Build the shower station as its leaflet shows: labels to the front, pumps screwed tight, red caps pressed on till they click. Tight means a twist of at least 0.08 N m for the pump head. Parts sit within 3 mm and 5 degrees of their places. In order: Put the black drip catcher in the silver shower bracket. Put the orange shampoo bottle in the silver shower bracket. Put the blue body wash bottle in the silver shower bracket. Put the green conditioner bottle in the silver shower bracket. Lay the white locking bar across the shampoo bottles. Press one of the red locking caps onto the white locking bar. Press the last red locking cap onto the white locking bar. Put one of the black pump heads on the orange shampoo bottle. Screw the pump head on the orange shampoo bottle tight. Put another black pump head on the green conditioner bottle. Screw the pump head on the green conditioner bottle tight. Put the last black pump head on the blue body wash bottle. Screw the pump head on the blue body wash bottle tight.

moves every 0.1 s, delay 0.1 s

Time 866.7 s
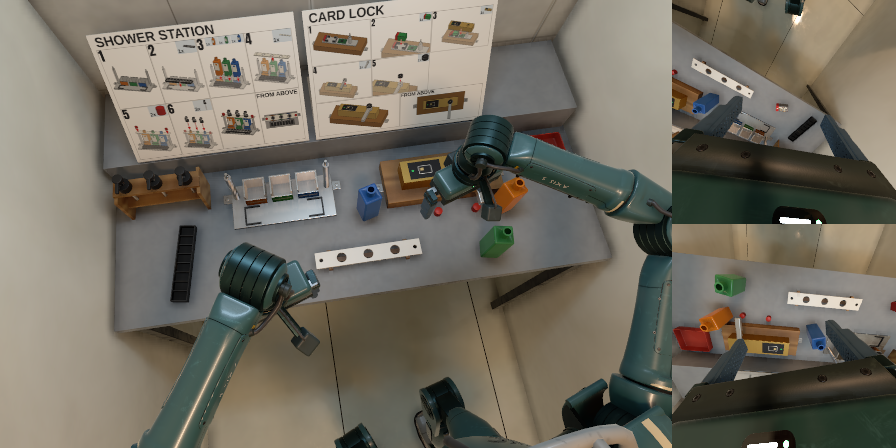C569 R556699342500600499411499455110e624655311 L477679286500600499411500454110e451635217

hold
R500497500 L500497500
R500490500e500491500 L500490500e500491500
R500482500e500482500 L500482500e500482500
R500477500e500477500 L500477500e500478500
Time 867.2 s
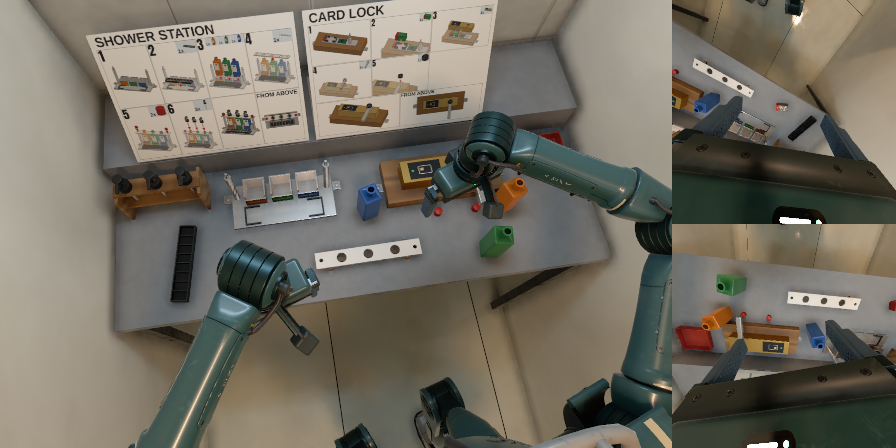C569 R556696342500600499411499455110e624653311 L477675286500600499411500454110e451634217

R500476500e499477500 L500476500e501478500
R500476500e500478500 L500477500e501478500
R500481500e500480500 L500481500e500480500
R500490500e501486501 L500489500e498485500
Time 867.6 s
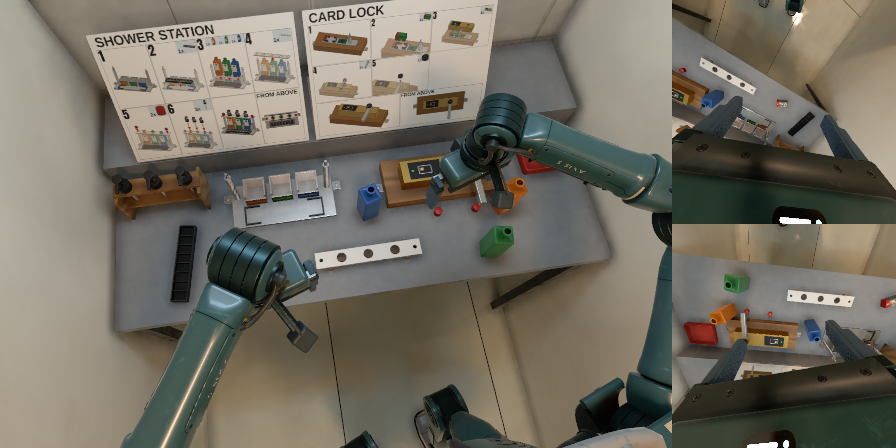C569 R556686342500600499411499455110e623643311 L477665286500600499411500454110e451624217

hold
L500501500
hold
hold
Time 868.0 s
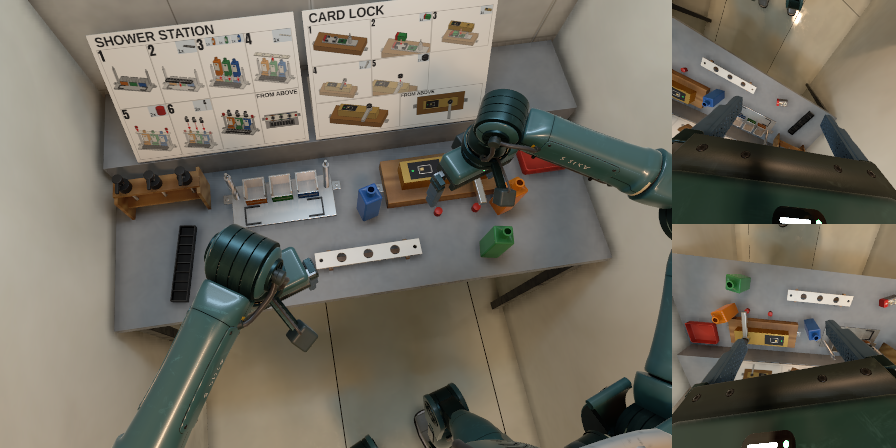C569 R556685342500600499411499455110e624640311 L477664286500600499411500454110e451620217

L500499500
B503500500
B512500500
B524500500
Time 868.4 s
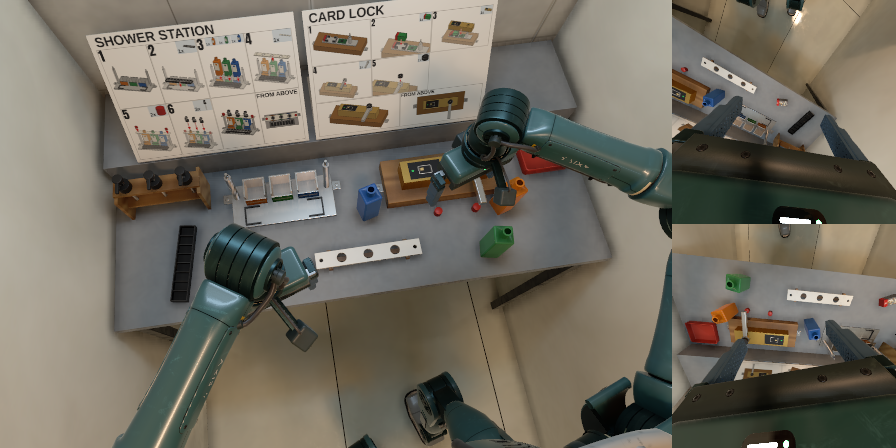C569 R556684342499600500411499455110e623640312 L476664287500600500411500454110e451621217

B536500500
B547500500
B555500501
B560500501
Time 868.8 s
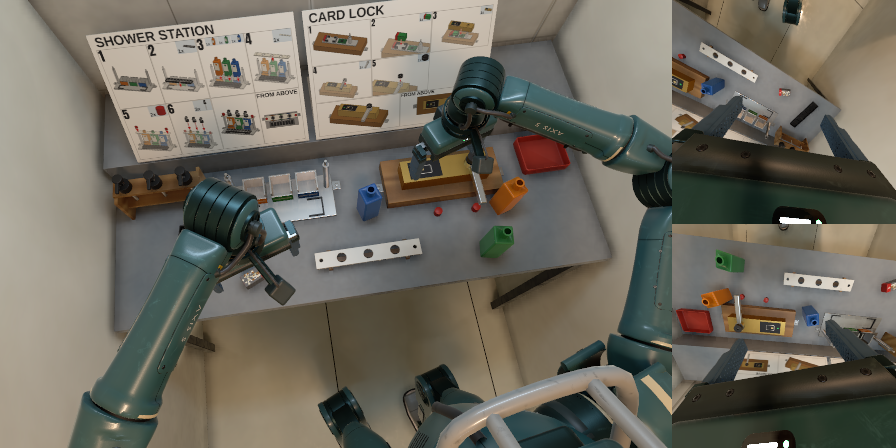C569 R548684357499600500411499455110e617640324 L469664302500600500411500454110e444621230

B564500500
B565500500
B564500500
B560500500
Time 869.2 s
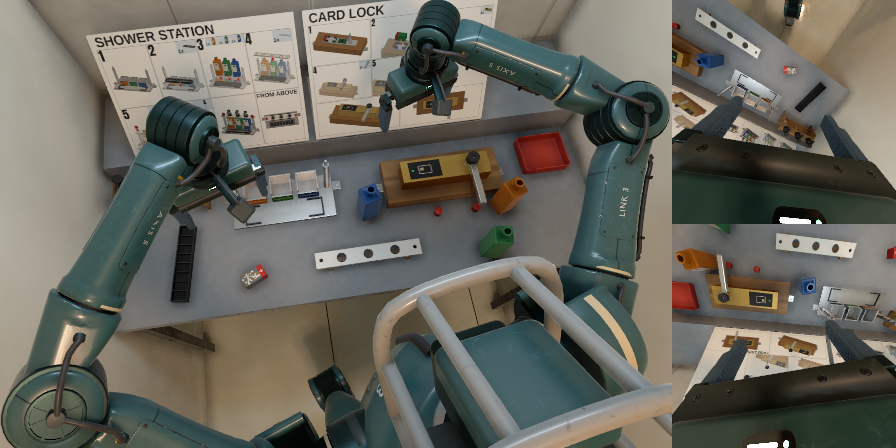C569 R535684382500600499411499455110e604640349 L456664327500600499411500454110e432621254

B554500500
B546500501
B536500501
B525500500
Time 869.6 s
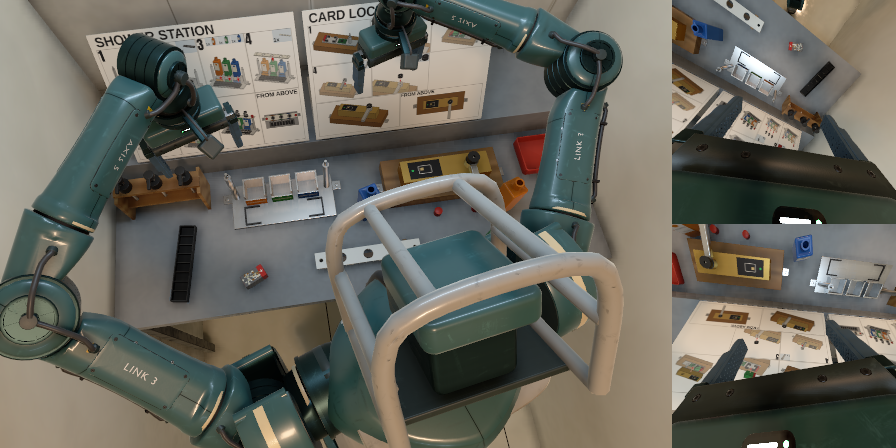C569 R524685403500600499411499455110e593640370 L445664347500600499411500454110e421621276

B513500500
hold
hold
hold
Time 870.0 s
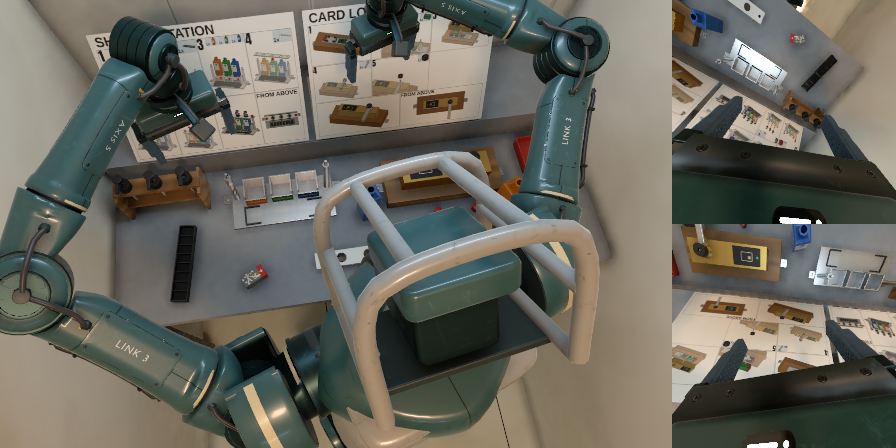C569 R522684407500600499411499455110e590640377 L443664351500600499411500454110e417621282

hold
hold
hold
hold
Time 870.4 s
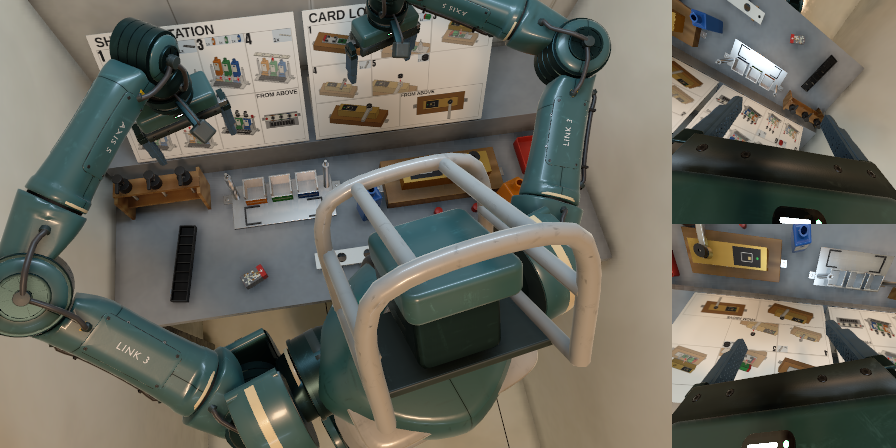C569 R522684407500600499411499455110e590640376 L443664351500600499411500454110e417621281

R518510495500500500460 L492517496500494500460
R536520490 L484535493500487500460
R546525487 L480544490500483500460
R547526486 L479546489500483500460e484515485
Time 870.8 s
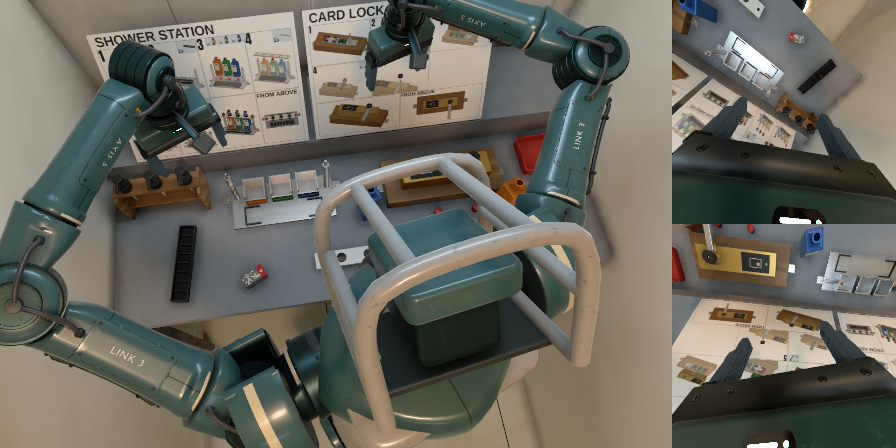C569 R532690404500600500411499455091e598643375 L439674349500600499418499443093e414624279

R548527485 L478548489500482500500
R548527485500500499500 L477548490501482500500
R547527486 L477549490501482500500
R547527486 L478548489500482500500e488518489
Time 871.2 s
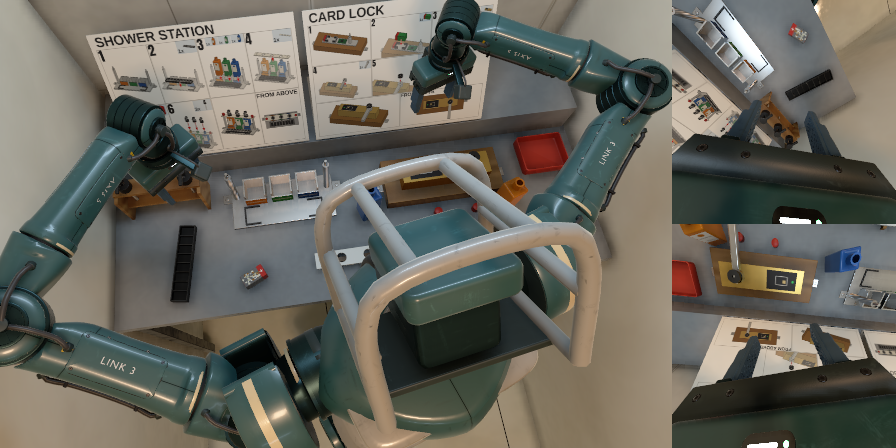C569 R553702397500600500411500455070e619651367 L429695344500600500436500423058e407631273

R548527486 L478548489500482500500e490517491
R548526486 L479546490500483500500e489523491
R548526486 L481541491500485500500e489526491
R546526486500500499500 L484534492500487500500
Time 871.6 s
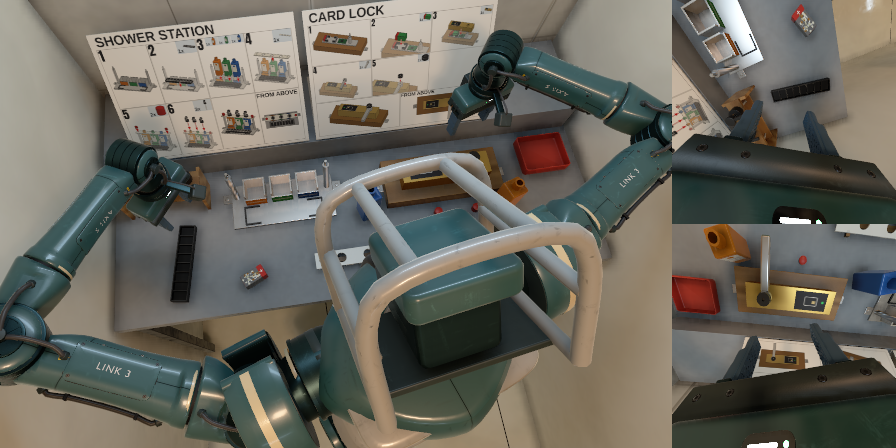C569 R574714391500600500411499454070e635660353 L420715339500600499458499409058e402640269

R541523487 L488524495501491500500
R536520489 L492516497501494500500
R526515493 L496508498
R516509496
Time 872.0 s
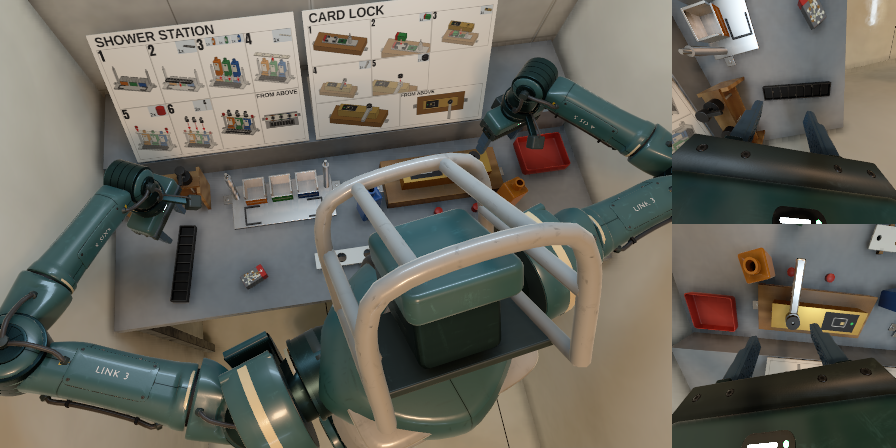C569 R591723385500600500411500455070e646668337 L415725337500600500470500405058e400647267

R508504498
hold
hold
hold
R501501498501519500500e501504497 L497514498500497500500e498511501
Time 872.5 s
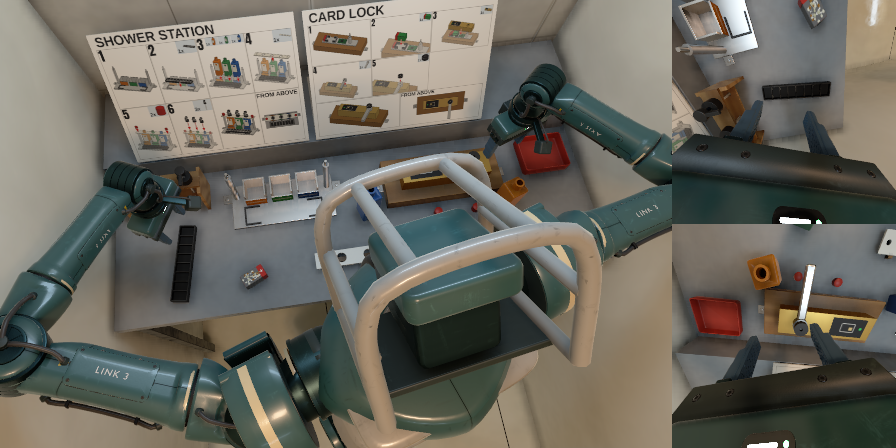C569 R594725384500600500411500454070e647669333 L415725337500600500470500405058e399647267

R503502496501538500500 L494530496500493500500e496519500
R504502495500544500500 L491541493500490500500
R504502495500545501500 L490544492500489500500
R504503495501545501500e502505492 L491545492500489500500e498523502
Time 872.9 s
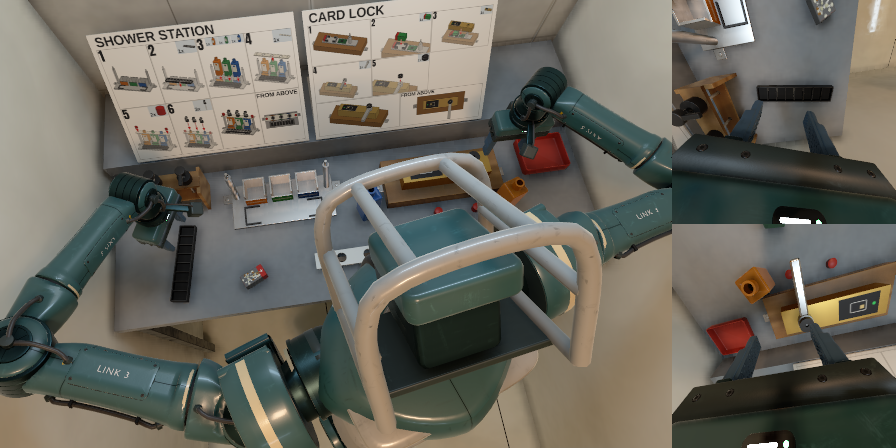C569 R595726383501600500400501497070e648670331 L413736335500600500478500402058e398653267

R504503494501545500500e502506493 L491543493500489500500e497525499
R503502495500545500500e503504493 L492537494500491500500
R504502495500545501500e502503493 L494530495500493500500
R504503495501545501500e502503492 L496521496500495500500
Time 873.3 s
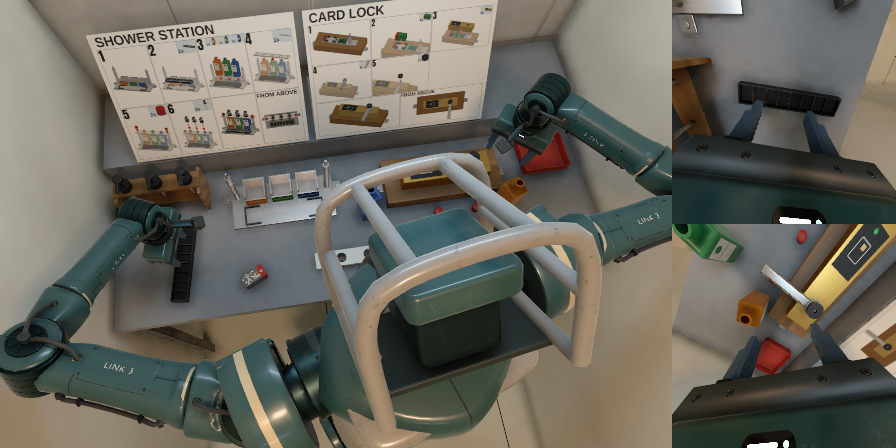C569 R596727381501600500420500560070e649672328 L409754332500600499494499400058e397663267

R504503495501545500500e502503493 L497513498500496500500
R504502495500545500500e503503492 L499506499
R504502495500545501500e502504492
R504502495501545501500e502504491 L500500500
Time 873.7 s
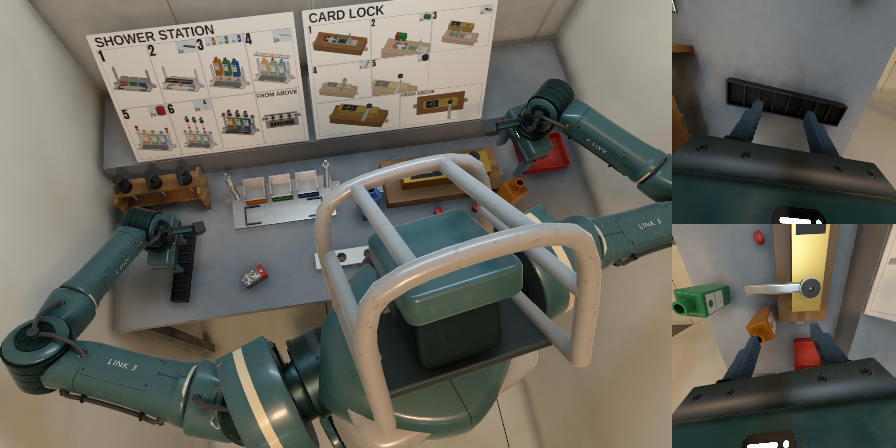C569 R598728378501600500476500597070e650673325 L408761330500600499500499400058e398666268

R504503494501545500500e502503492
R503502495500545500500e502504493
R504502495500545501500
R504502495501544501500
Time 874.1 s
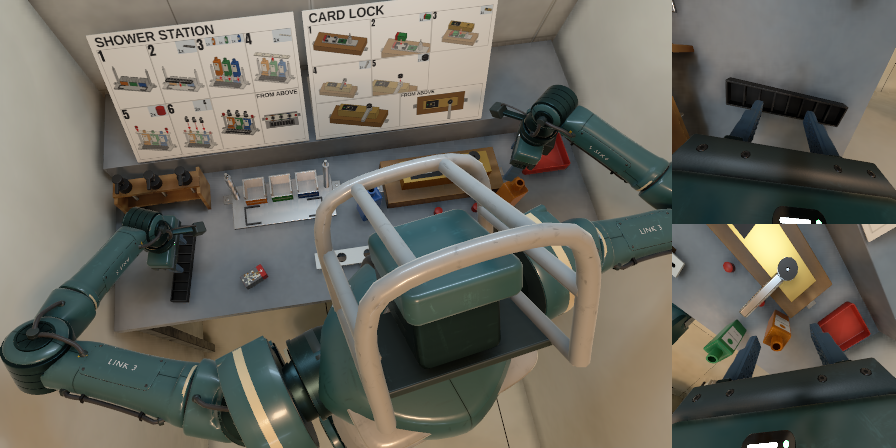C569 R599729376500600500542500591070e650675321 L408761330500600499500499400058e398666268

R504503494501545500500
R504503495500545500500e501505493
R504502495500545501500e499507494
R504502495501545501500e500505492
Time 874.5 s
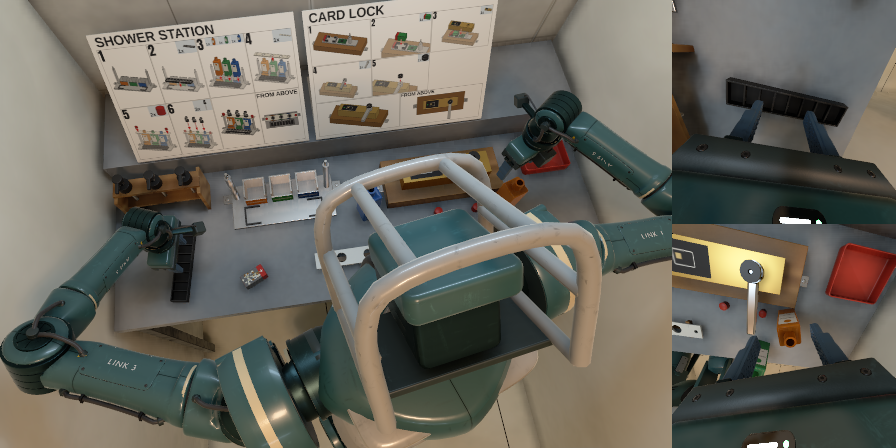C569 R601730374500600500589500545070e651676318 L408761330500600499500499400058e398666268

R504502495501545500500e501503492
R504503495501545500500e500506492
R504503495500545501500e500506492
R504502495500544501500e500506492
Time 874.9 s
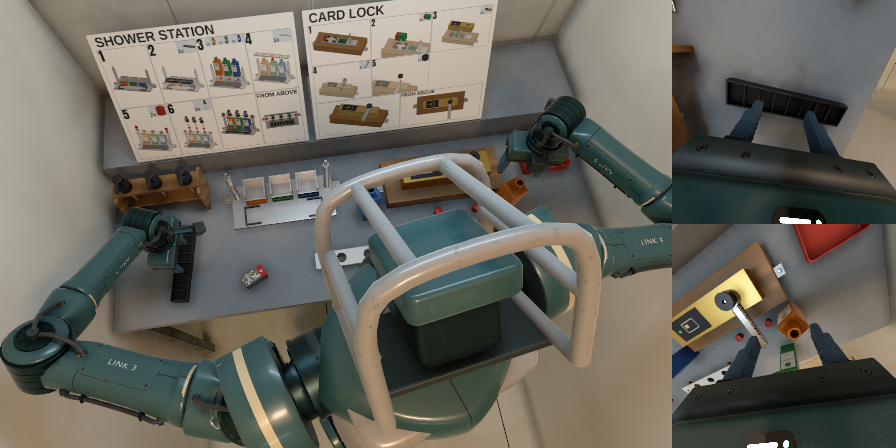C569 R603731372500600501598500479070e651679314 L408761330500600499500499400058e398666268

R504502495500543500500e500505493
R503502496501537500500e499505494
R502502497501530500500
R502501497500523500500
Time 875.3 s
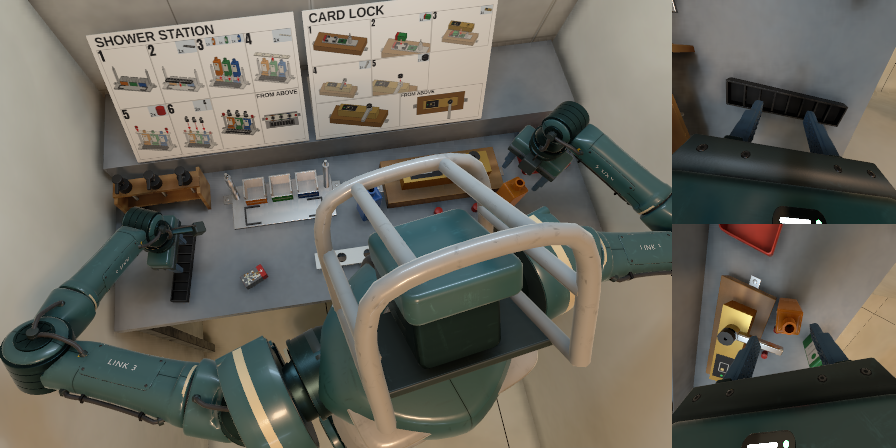C569 R604732370500600500567500426070e651681311 L408761330500600499500499400058e398666268

R501501498500518500500
R501500499500510500500
hold
R500500500
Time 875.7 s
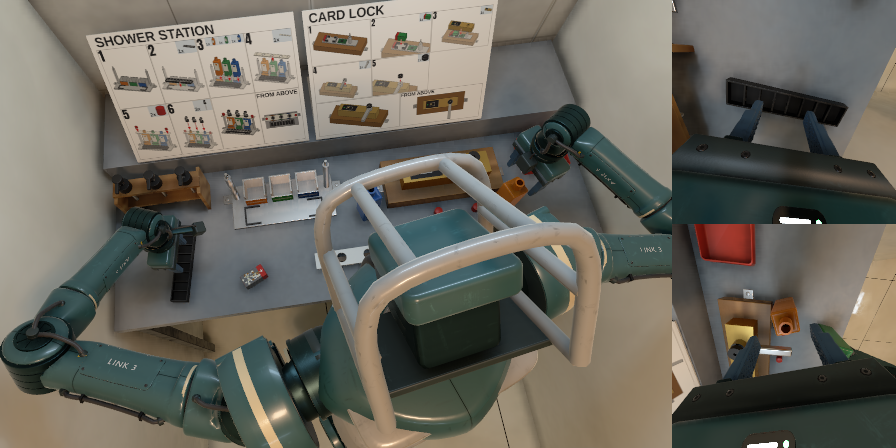C569 R605732369501600500545500411070e651681310 L408761330500600499500499400058e398666268

hold
L500501499
L499507498
L498515496501500500500
L498519496
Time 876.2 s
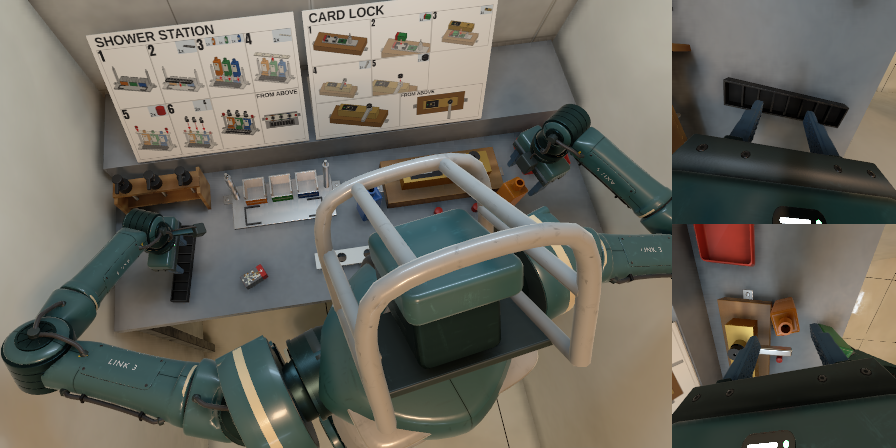C569 R605732369501600500545500411070e651681310 L407763330500600499500499400058e398666268

L499518497
L500514499
L499510500
L500505500
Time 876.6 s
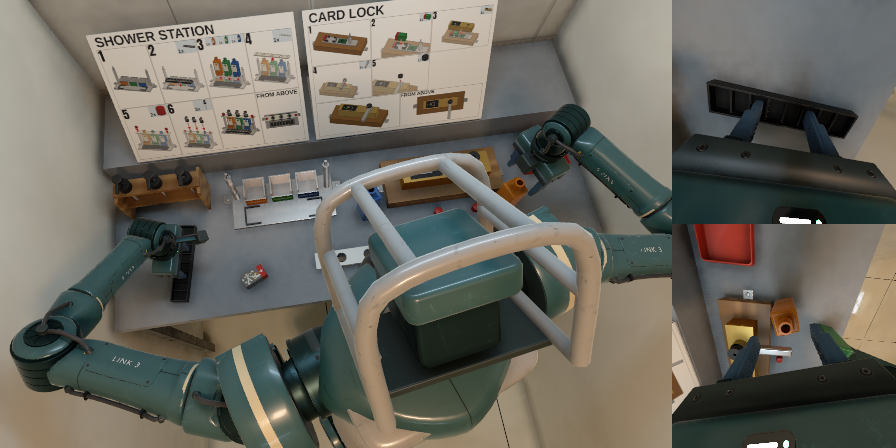C569 R605732369501600500545500411070e651681310 L407770329500600500500500400058e398670269

hold
L500501500500500500472
hold
hold
hold
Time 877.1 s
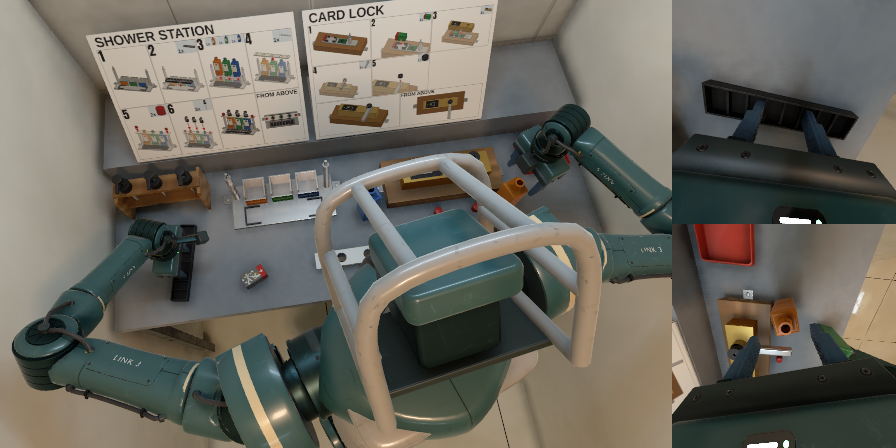C569 R605732369501600500545500411070e651681310 L407770329500600500500500400049e398670270

hold
hold
L501487501501501500500
L502472501501503500500
L509458504500510500500
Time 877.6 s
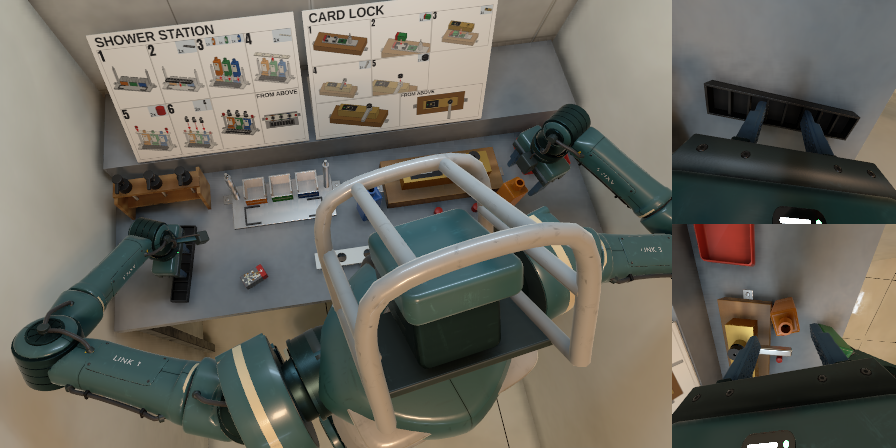C569 R605732369501600500545500411070e651681310 L407769329500600500499500400048e398669269

L517454509500518500500
L527460515500524500500e503480511
L536471520499528500500e506483523
L543484524499529501500
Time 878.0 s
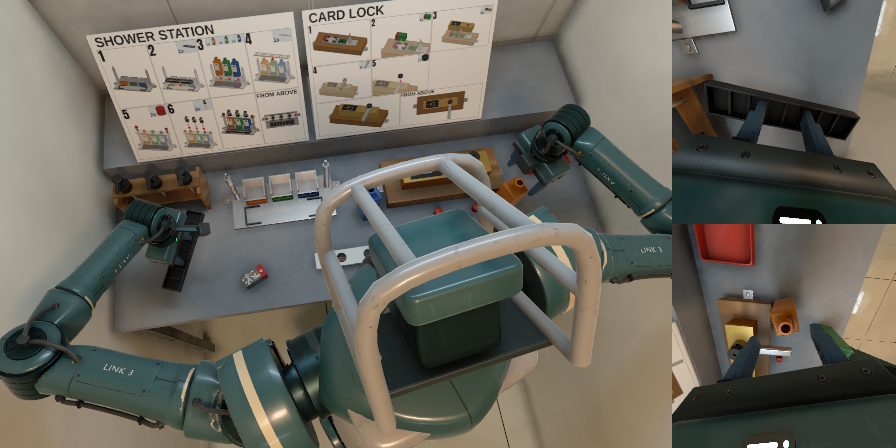C569 R605732369501600500545500411070e651681310 L414751333500600501475501403048e398661268

L547495525500527500500
L548500526500527500500
L547500526500527500500
L548500526501526500500
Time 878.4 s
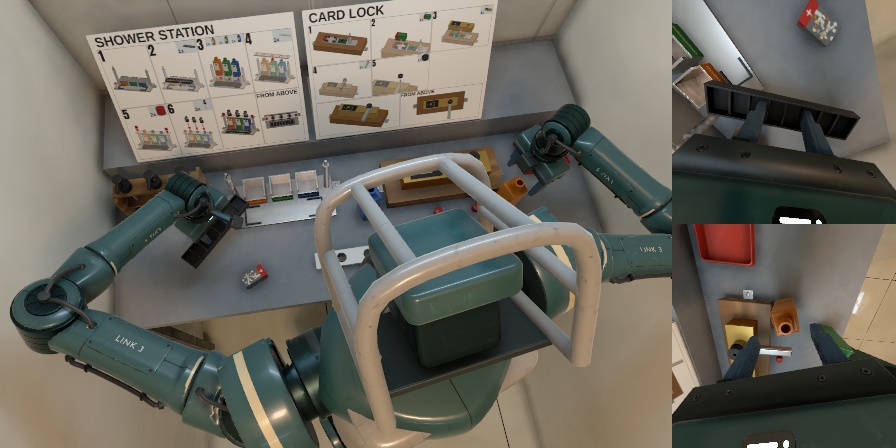C569 R605732369501600500545500411070e651681310 L433747344500600500437500422048e403660283

L548501526501526500500e524502539
L546506526500528500500e527503538
L543512525500528500500
L536518520500524500500
